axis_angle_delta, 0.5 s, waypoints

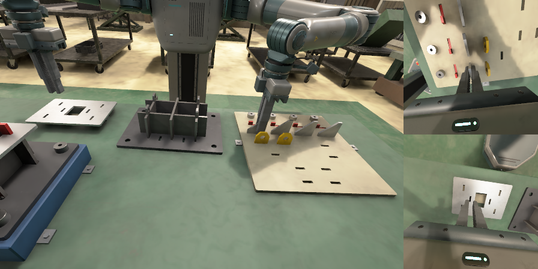R 508 -380 92, 0 0 -100, 1 100 0, 13. L 569 259 25, 0 0 -100, 100 0 0, 6. Camera 1072 51 358, -80 4 -60, 1 100 6

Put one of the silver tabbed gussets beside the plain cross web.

right position: 0.0 0.0 0.0
left position: -0.7 -2.8 9.1; rotation: -0.06 -0.03 -1.00 9.0; gripper: 0.0
